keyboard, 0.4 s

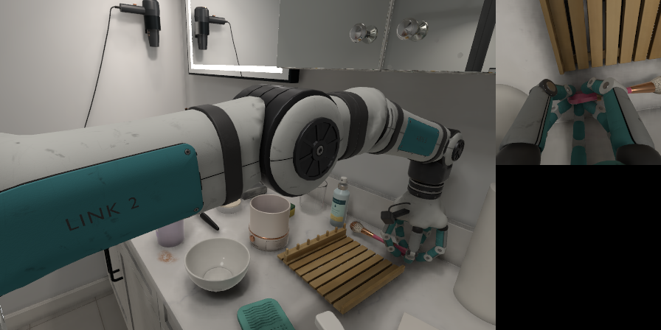R 372 386 511, 4 100 3, 48 -4 87, 16, tips 0 -21 146, 22 -10 145, 7 15 144, -5 9 146, -20 -5 144. Base. Camera 415, 1 34 94, 100 -2 0

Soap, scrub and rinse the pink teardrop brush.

> a17 r41 s20 e5 l2 x16 index 0 2 0 middle 1 0 1 ring -1 -1 1 little 0 -1 1
